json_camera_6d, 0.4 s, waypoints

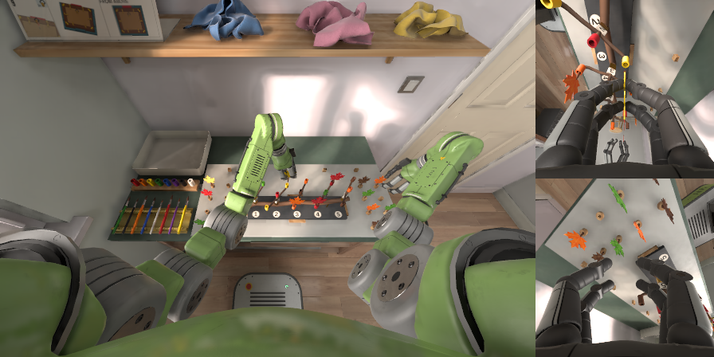R 503 18 736, -17 42 89, -59 68 -43, 34, tips 19 -25 146, 18 25 147, -18 25 146, -18 -25 146. L 89 -20 721, 35 51 78, 0 -84 55, 0, tips 19 6 147, 18 -7 147, -18 -7 146, -18 6 146. Base. Head 0 57. Camera 1654, 0 -54 -84
{"right": {"position": [0.503, 0.018, 0.736], "rotation": [0.789, 0.599, -0.136, -0.591, 0.680, -0.435], "gripper": 0.034, "thumb": [0.019, -0.025, 0.146], "index": [0.018, 0.025, 0.147], "middle": [-0.018, 0.025, 0.146], "ring": [-0.018, -0.025, 0.146]}, "left": {"position": [0.089, -0.020, 0.721], "rotation": [-0.938, 0.189, 0.292, 0.002, -0.837, 0.547], "gripper": 0.000, "thumb": [0.019, 0.006, 0.147], "index": [0.018, -0.007, 0.147], "middle": [-0.018, -0.007, 0.146], "ring": [-0.018, 0.006, 0.146]}, "base": [0.000, 0.000, 0.000], "head": [0.000, 0.995]}

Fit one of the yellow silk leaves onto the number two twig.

{"right": {"position": [0.502, 0.018, 0.736], "rotation": [0.789, 0.599, -0.137, -0.591, 0.680, -0.435], "gripper": 0.034, "thumb": [0.019, -0.025, 0.146], "index": [0.018, 0.025, 0.147], "middle": [-0.018, 0.025, 0.146], "ring": [-0.018, -0.025, 0.146]}, "left": {"position": [0.089, -0.019, 0.724], "rotation": [-0.933, 0.193, 0.303, 0.002, -0.840, 0.542], "gripper": 0.000, "thumb": [0.019, -0.002, 0.144], "index": [0.018, 0.005, 0.142], "middle": [-0.018, 0.001, 0.142], "ring": [-0.018, -0.001, 0.142]}, "base": [0.000, 0.000, 0.000], "head": [-0.001, 0.996]}
